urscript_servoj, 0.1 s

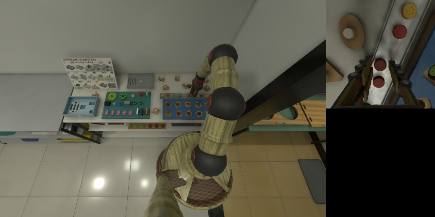R joints 20 46 37 72 0 24 57, 601 -207 829, 1 -1 -100, -98 -22 -1, 34. Torso joints 398. Base. Camera 40 178 1866, 41 -7 -91, -17 -99 0
servoj([0.3484, 0.8057, 0.6482, 1.2571, -0.0021, 0.4145, 1.0034])
rq_move(189)
set_torso([0.398])
set_base([0.000, 0.000, 0.0000])

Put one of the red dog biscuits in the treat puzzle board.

rq_move(207)
set_base([0.000, 0.000, 0.0001])
